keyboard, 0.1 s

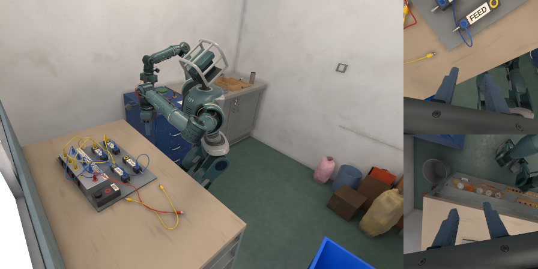R -324 554 1432, -3 100 -1, 94 2 -34, 40. L -218 560 921, 1 100 3, -4 -3 100, 40. Base. Camera 817, 4 52 85, 100 -8 0

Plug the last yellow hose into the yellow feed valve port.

L> d2 f4 s3 i2 q4
